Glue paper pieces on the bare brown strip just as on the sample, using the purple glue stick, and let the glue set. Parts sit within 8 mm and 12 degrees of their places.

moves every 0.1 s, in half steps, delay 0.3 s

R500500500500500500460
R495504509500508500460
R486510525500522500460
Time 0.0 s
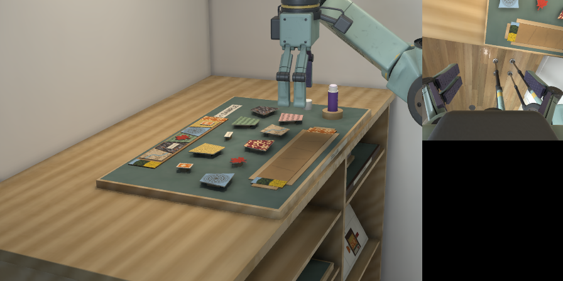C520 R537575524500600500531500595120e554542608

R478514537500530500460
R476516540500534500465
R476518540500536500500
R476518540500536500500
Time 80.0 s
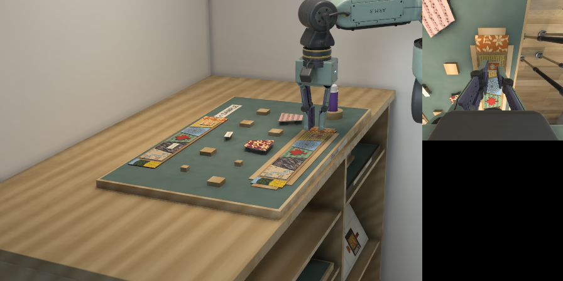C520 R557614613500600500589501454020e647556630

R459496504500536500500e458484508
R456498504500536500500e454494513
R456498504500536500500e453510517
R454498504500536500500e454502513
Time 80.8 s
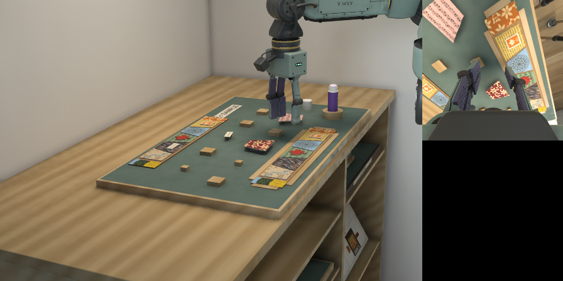C520 R539610615500600500555500416051e628554635

R454498504501536501500
R456496504501536501500
R458496503501536501500e459506504
R456498504501536501500e455520508
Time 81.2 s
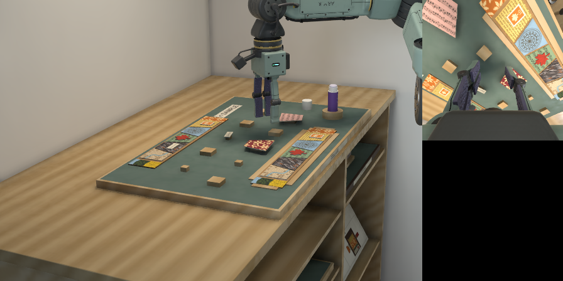C520 R529609616501600500529500404051e618554637

R456500504500536500500e458510503
R458500503500536500500
R460500502501536501500
R462504504500534503500
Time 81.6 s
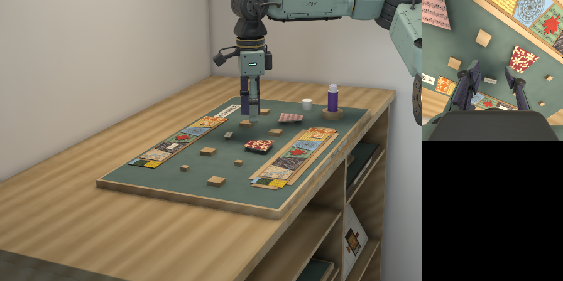C520 R520609617500600500502500400051e608555638

R463514505499520501500
R465518504500506500500
R477514501
hold
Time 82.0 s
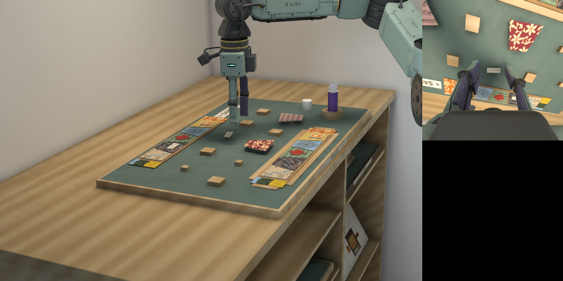C520 R510610618500600500475500403051e598554636

hold
hold
R500518500
R501536499
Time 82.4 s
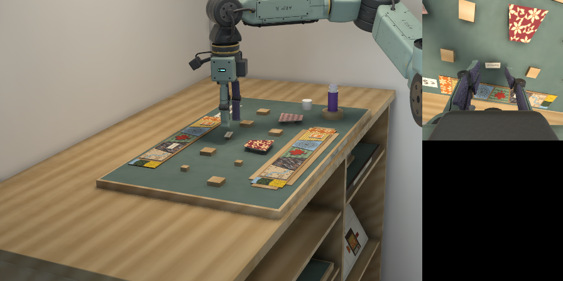C520 R507612618500600500475500403051e595555636

R501536499
R501526499
R500514500
hold
